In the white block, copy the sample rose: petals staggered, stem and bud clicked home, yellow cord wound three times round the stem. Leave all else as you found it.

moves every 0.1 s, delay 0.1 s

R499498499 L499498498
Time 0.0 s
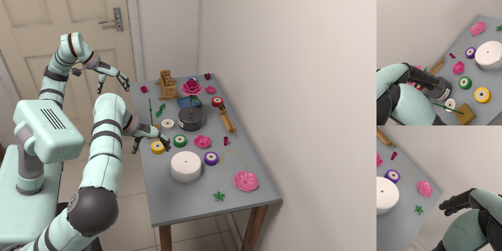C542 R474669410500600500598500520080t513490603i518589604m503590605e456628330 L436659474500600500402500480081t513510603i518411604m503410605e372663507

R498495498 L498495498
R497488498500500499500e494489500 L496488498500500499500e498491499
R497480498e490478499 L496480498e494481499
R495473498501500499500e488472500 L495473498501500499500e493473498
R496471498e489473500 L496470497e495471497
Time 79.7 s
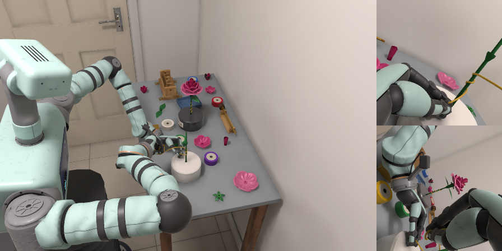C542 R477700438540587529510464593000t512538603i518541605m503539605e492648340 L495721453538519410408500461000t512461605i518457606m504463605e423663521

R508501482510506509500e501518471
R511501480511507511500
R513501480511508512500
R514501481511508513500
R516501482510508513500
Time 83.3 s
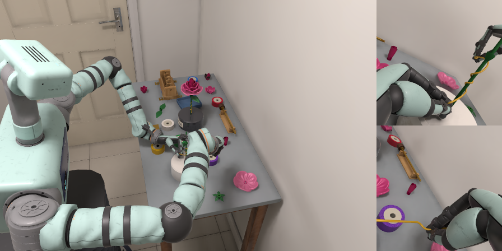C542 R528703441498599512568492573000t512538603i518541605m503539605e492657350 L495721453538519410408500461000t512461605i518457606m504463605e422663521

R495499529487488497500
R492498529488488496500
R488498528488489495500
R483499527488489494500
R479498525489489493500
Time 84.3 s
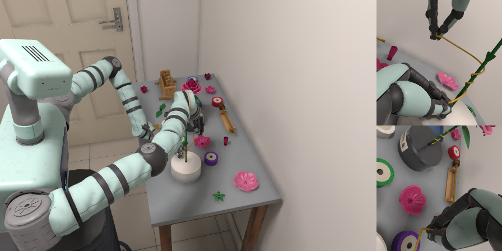C542 R511704467522594472536519592000t512538603i518541605m503539605e475653387 L495721453538519410408500461000t512461605i518457606m504463605e423663521

R470497500496492491500e500488500
R470497496497493490500e502490497
R471497493498494490500e503491494
R473498489500494492500e506491491
R475498486502494492500e508490488
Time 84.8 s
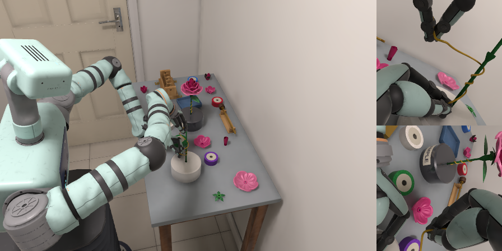C542 R496703467543586471526519595000t512538603i518541605m503539605e477646384 L495721453538519410408500461000t512461605i518457606m504463605e423663521

R478498482504495492500
R480497480505495493500
R483497478507495495500
R485498475509495496500
R489498473510496497500
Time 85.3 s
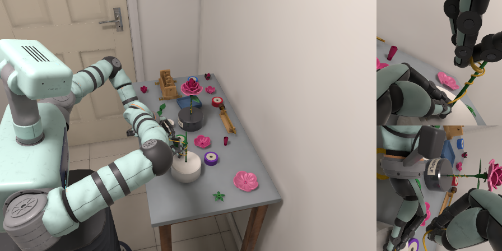C542 R485702457557581486518505598000t512538603i518541605m503539605e483642373 L495721453538519410408500461000t512461605i518457606m504463605e423663521

R493498473511496499500
R497498472513496500500
R499498474513497501500
R501499478510498502500
R502499484508498502500
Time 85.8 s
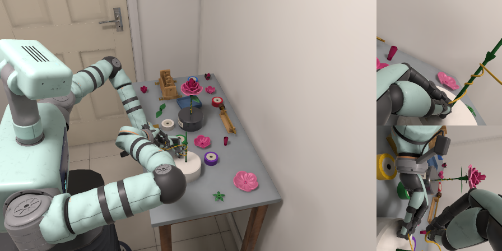C542 R483702444558581509510482598000t512538603i518541605m503539605e491648354 L495721453538519410408500461000t512461605i518457606m504463605e423663521

R501499490506499501500e504505483
R501499494503499501500e502501489
hold
hold
hold
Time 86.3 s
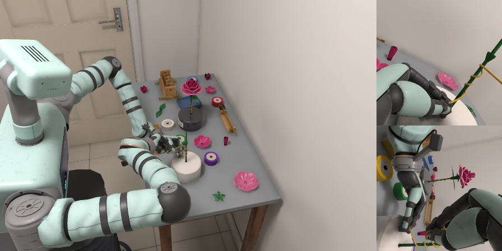C542 R484702440556581516509475597000t512538603i518541605m503539605e492649349 L495721453538519410408500461000t512461605i518457606m504463605e423663521

R501499494504501502500
R503500488509502504500
R507501484513502505500
R509501482516502506500
R511502481517502507500
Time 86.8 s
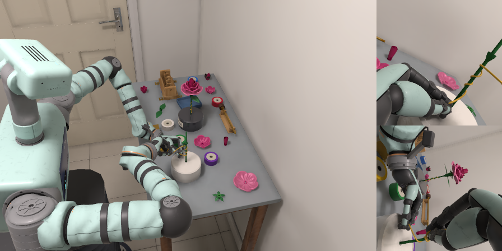C542 R486702436551581527513462592000t512538603i518541605m503539605e493658336 L495721453538519410408500461000t512461605i518457606m504463605e423663521

R513502483516502508500
R515502485516502509500e493522465
R516501486516503509500e491521468
R518501488515503509500e490522472
R520500490515503510500e489522477
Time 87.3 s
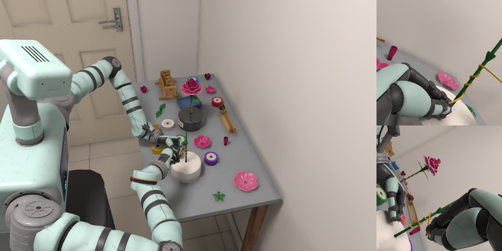C542 R494704429540578549525440576000t512538603i518541605m503539605e489671317 L495720453538519410408500461000t512461605i518457606m504463605e422663521

R521500493514504512500
R522499496513504512500
R522499498512504513500
R522499501511505514500
R522498506510505514500
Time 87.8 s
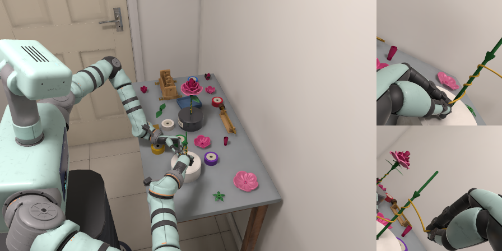C542 R505704427526572565546432557000t512538603i518541605m503539605e484680312 L495721453538519410408500461000t512461605i518457606m504463605e423663521

R522498509509505515500e501508511
R520498512508505516500e503504515
R518498516506505516500e505502519
R515498519505505516500e507498523
R512498520504505516500
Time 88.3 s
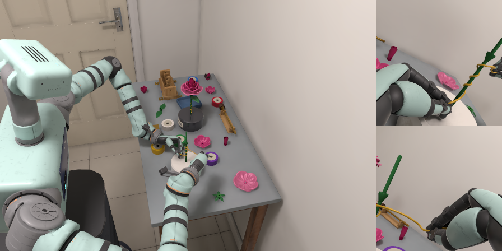C542 R517704434512567573570442542000t512538603i518541605m503539605e486682320 L495721453538519410408500461000t512461605i518457606m504463605e423663521

R507498517502504514500
R503498513501503510500
R501498509501502506500
R500498505501502504500
hold
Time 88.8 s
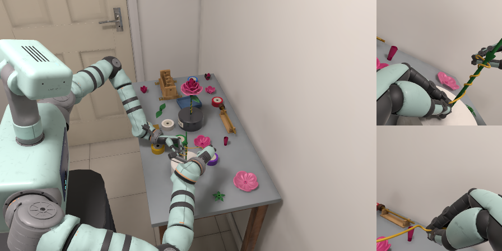C542 R520704442502566575583457536000t512538603i518541605m503539605e488680328 L495721453538519410408500461000t512461605i518457606m504463605e422663521

hold
hold
L501498501500502500500
L504498503500505500500
L507498504500506500500
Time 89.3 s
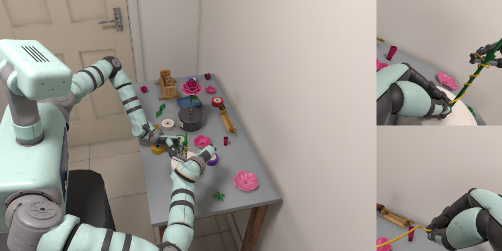C542 R520704443502566575583457535000t512538603i518541605m503539605e488680328 L496721453536519409407500463000t512461605i518457606m504463605e423663521

L509498504500507500500
L510498503500508500500
L510498501501508500500
L510497500501507500500
L509497499500507500500
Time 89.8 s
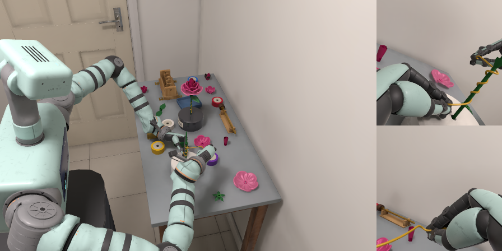C542 R520704443502566575583457535000t512538603i518541605m503539605e488680328 L501720455523519404403500477000t512461605i518457606m504463605e427661519

L508498498500506500500
L506498497500505500500
L503498497
L501498498501501500500
L500498499501501500500
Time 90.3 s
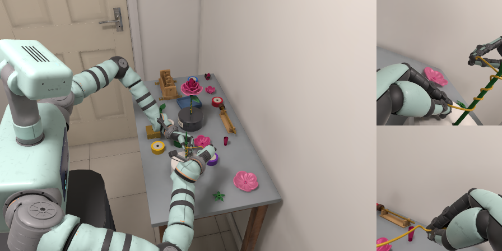C542 R520704443502566575583457535000t512538603i518541605m503539605e488680328 L504720454514519403401500486000t512461605i518457606m504463605e431660517

hold
hold
hold
Rt502502499i500497499m500502500
Rt501491501i500510501m499511501
Rt501484501i501515500m500513500
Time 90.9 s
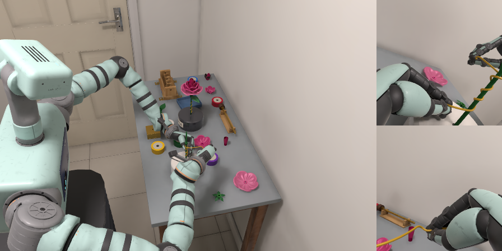C542 R520704443502566575583457535000t512537603i518542606m503542605e488680328 L504720454513520403401500487000t512461605i518457606m504463605e431660517

Rt500483501i500517500m500515500
Ri500511499m501510500
Rt500495500i499504500
Rt500499500
R500498498
R503495493
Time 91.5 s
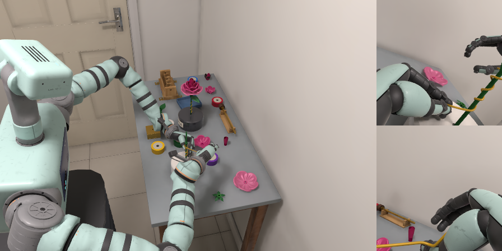C542 R520704443502566575583457535024t512521604i517558605m504557605e488680328 L504720454513520403401500487000t512461605i518457606m504463605e431660517

R506491486
R510488480
R513487477
R516486475
R516486475
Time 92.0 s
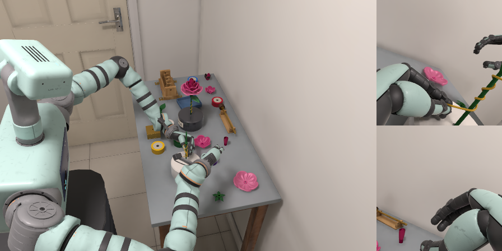C542 R525699434502566575583457535024t512521604i517558605m504557605e488673319 L504720454513520403401500487000t512461605i518457606m504463605e431660517

R509490484
hold
hold
R499499500
hold
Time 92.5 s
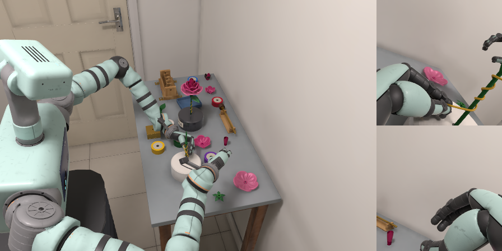C542 R529696428502566575583457535024t512521604i517558605m504557605e488670316 L504720454513520403401500487000t512461605i518457606m504463605e431660517

Lt501495498i500505498m500497500
Lt501507500i500492501m499488501
Lt500516500i501487500m500484501
Lt500518500i500484500m500483501
Li499491499
Lt500506500
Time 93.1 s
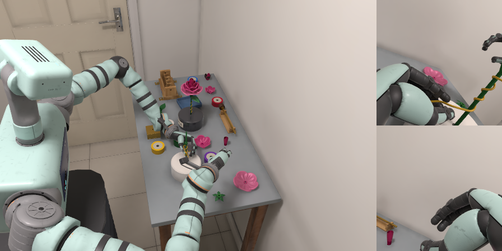C542 R529696428502566575583457535024t512521604i517558605m504557605e488670316 L504720454513520403401500487017t513475605i519444606m504447605e431660517

Li499501500
L499498500i500501500
L499497506
L498495513
L498491518
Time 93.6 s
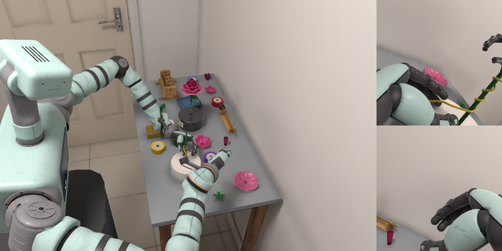C542 R529696428502566575583457535024t512521604i517558605m504557605e488670316 L504720456513520403401500487022t513479605i518444605m504444605e430659517

L498487521
L499483522
L500482521
L500488513
hold
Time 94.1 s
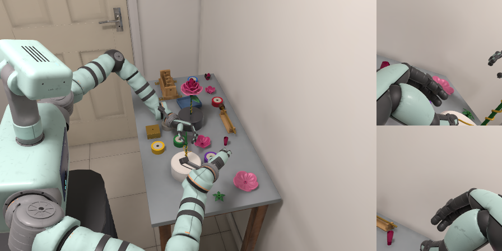C542 R529696428502566575583457535024t512521604i517558605m504557605e488670316 L504713468513520403401500486022t513479605i518444605m504444605e426653519

hold
L499498499
R500498499
R502498499499501499500
R507499498496502497500
R513501497492504494500e501502507
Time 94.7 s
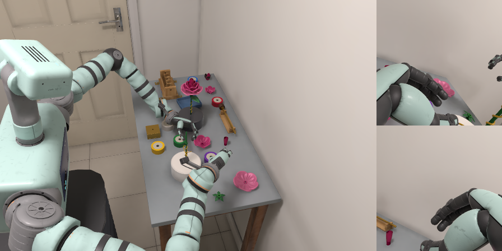C542 R530696428504567574583457535024t512521604i517558605m504557605e489669317 L504713468513520403401500487022t513479605i518444605m504444605e426653519

R519504495487505492500e500510510
R523509492482505492500e501511513
R522513490477503492500e501512515
R517518488473499494500e500514516
R510521487471493498500e499514517
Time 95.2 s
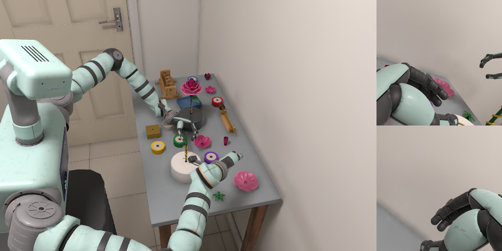C542 R542702424518586548580459544024t512521604i517558605m504557605e489675323 L504713468513520403401500487022t513479605i518444605m504444605e426653519

R501522487472487501500e499514517
R493521488474481503500e498514517
R487519490478476504500e498513517
R484515493484474505500e497511515
R484510496489475504500e498509513
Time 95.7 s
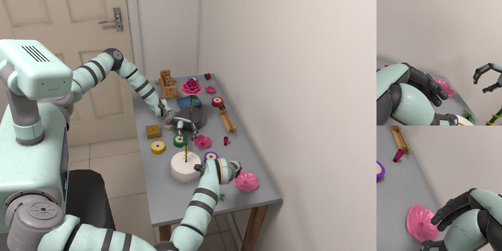C542 R540715417506600508558490581024t512521604i517558605m504558605e488683331 L504713468513520403401500487022t513479605i518444605m504444605e426653519

R486506497494479503500e498507511
R490503498497485502500e498505508
R494500498499492501500
hold
hold
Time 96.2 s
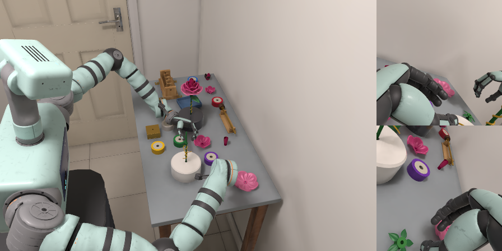C542 R534718416500600500533500594024t512521604i517558605m504558605e487685334 L504713468513520403401500487022t513479605i518444605m504444605e426653519

hold
L493486501
L487473504
L481461506
Re500500502 L478454507e471470506
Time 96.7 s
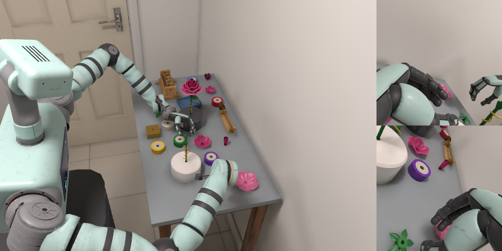C542 R534718416500600500533500594024t512521604i517558605m504558605e487685334 L499703470514520403401500486022t513479605i518444605m504444605e418646522

L477451507e468470504
L477452507499501500500e463478504
L481460506e465489504
L486469505
L490478503
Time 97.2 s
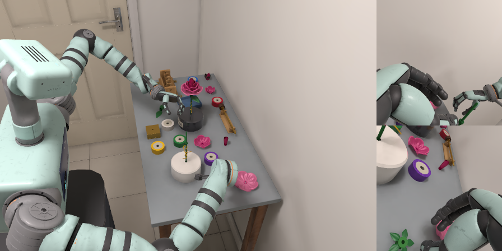C542 R534718416500600500533500594024t512521604i517558605m504558605e487685334 L489681474514520403401500486022t513479605i518444605m504444605e399635525

L494486501
L497493499
hold
L499498499
hold
hold
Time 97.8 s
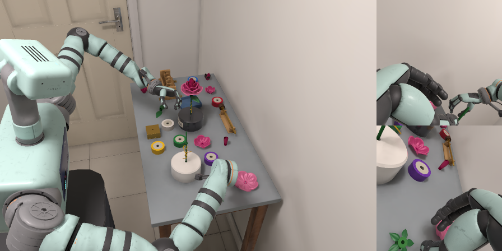C542 R534718416500600500533500594024t512521604i517558605m504558605e487685334 L487677475513519403401500487022t513479605i518444605m504444605e396634525

hold
R499499499
L502497499502498498500
L506496501506496495500
L510495504511494493500
L514494506515492492500e499503501
L517492509519490491500e499504501
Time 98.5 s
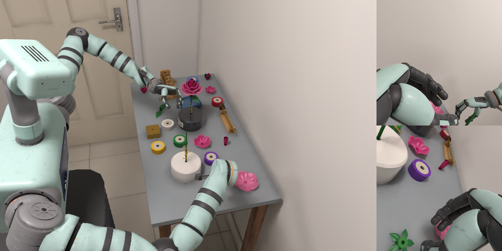C542 R534718416500600500533500594024t512521604i517558605m504558605e487685334 L491677477522529407402510481022t513479605i518444605m504444605e395635525

L519491513523489490500e498503501
L518490516527488491500e497503501
L515489519530487494500
L511487522533488497500e495502501
L507487523533489500500e498503501
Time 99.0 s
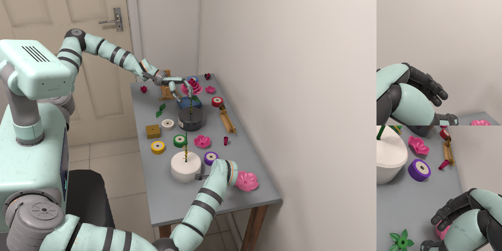C542 R534718416500600500533500594024t512521604i517558605m504558605e487685334 L502674487546563437411537472022t513479605i518444605m504444605e392636525

L503489520530492505500e501503501
L501490517526494508500e505508502
L497492511521497511500e507512503
L493493507516500513500e509514503
L487493505513503514500e508515503
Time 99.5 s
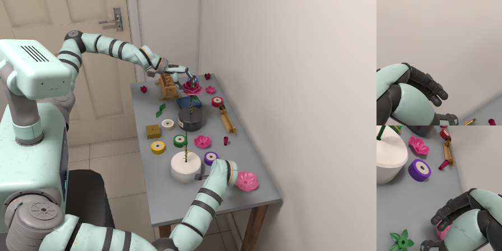C542 R534718416500600500533500594024t512521604i517558605m504558605e487685334 L503670498539590480409536482022t513479605i518444605m504444605e394640526

L481493503511506514500e506517503
L477492503509509514500e505518503
L474492503507511513500e503519503
L472492504506513512500e501519503
L472492505505514510500e499518502
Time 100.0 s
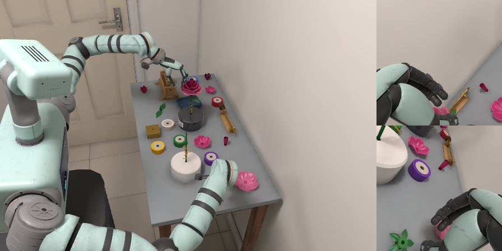C542 R534718416500600500533500594024t512521604i517558605m504558605e487685334 L490668501514599493401514502022t513479605i518444605m504444605e393648528

L473492506505513508500e499514501
L476494506504511506500e499513501
L480493505503510504500e498511501
L484494504502508503500e501505500
L490496502502505502500e502503500
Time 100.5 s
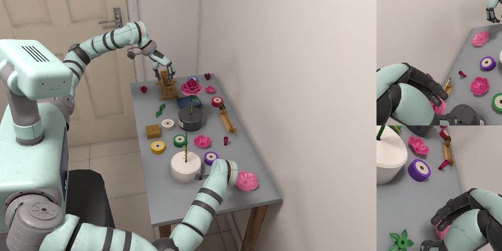C542 R534718416500600500533500594024t512521604i517558605m504558605e487685334 L477665505502600499403502525022t513479605i518444605m504444605e391654528

L495497500e502501500
L498498499500500501500e503500500
hold
hold
hold
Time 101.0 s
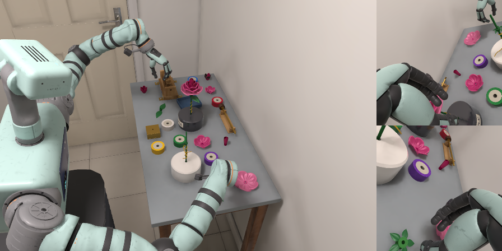C542 R534718416500600500533500594024t512521604i517558605m504558605e487685334 L476664506500600500404500527022t513479605i518444605m504444605e391654528

Li500498500
Lt499507501i499490502m500507495
Lt500519501i498479501m501518480
Lt500527500i496473499m501519467
Lt501525498i496477497m502511465
Lt500516497
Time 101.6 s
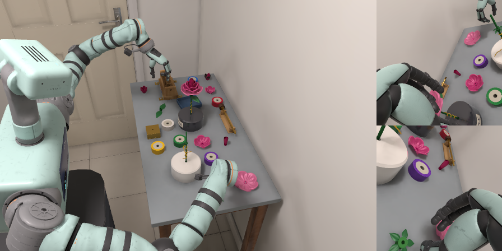C542 R534718416500600500533500594024t512521604i517558605m504558605e487685334 L476664506500600500404500527045t513499606i515419606m505463579e391654528

R499498499 Lt500508498m500500489
hold
hold
hold
L498508506t500495501i500506501
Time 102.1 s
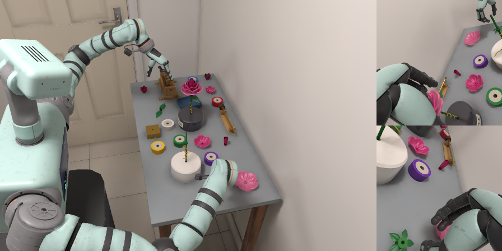C542 R534718416500600500533500594024t512521604i517558605m504558605e487685334 L476664506500600500404500527060t513511603i513413604m505464563e391654528

L497518515t500491500i500511495
L496527523t500488495i500512491
L495533527t500487488i500509488
L495535528t500488487i500508489e496533497
L496535529t500489491i500510494e498532496
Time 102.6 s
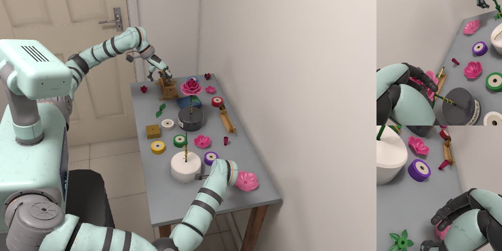C542 R534718416500600500533500594024t512521604i517558605m504558605e487685334 L474680519500600499404500527034t513493595i513430594m505464563e387669528

L496535528t501489496i501510497e499529495
L496535528t501491499i501504499
L496535529t500498499i501504499m500500499
L496535529i500502500m500499500
L496535528t500499500i500503501m500499500
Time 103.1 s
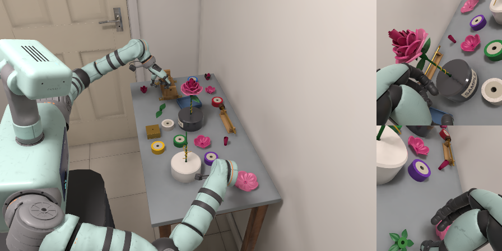C542 R534718416500600500533500594024t512521604i517558605m504558605e487685334 L473701535500600499404500527020t513484590i514439591m505463562e386683524

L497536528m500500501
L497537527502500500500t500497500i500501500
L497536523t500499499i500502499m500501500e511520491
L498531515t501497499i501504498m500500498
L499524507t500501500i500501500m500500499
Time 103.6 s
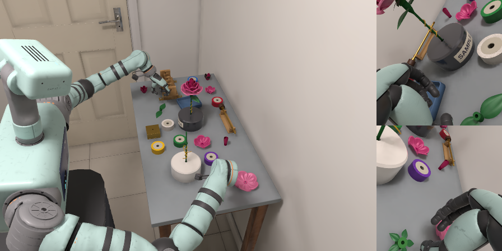C542 R534718416500600500533500594024t512521604i517558605m504558605e487685334 L471721549500600499404500527016t514481590i514442591m505464562e390693520

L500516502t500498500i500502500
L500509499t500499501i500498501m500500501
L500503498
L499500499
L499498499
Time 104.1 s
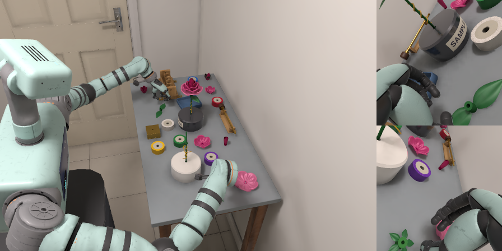C542 R534718416500600500533500594024t512521604i517558605m504558605e487685334 L471727550500600500404500527014t514480591i514442592m505463562e390696519

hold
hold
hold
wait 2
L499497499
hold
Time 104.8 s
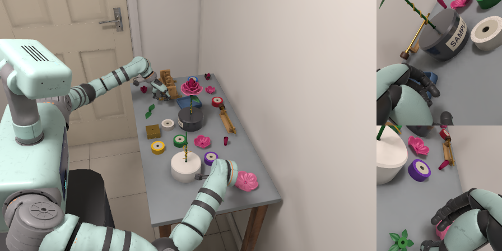C542 R534718416500600500533500594024t512521604i517558605m504558605e487685334 L471727550500600500404500527014t514479591i514442592m505463562e390695519

hold
hold
L488498497500499500500
L476498494500497500500
L471499493500496500500
L473499493499497500500
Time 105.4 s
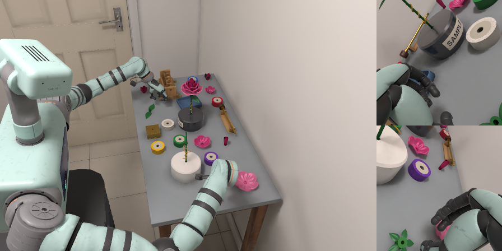C542 R534718416500600500533500594024t512521604i517558605m504558605e487685334 L465727549500600501403500524014t514479591i514441592m505463562e380696518

L484498495499498500500
L495498498
hold
hold
L495514493
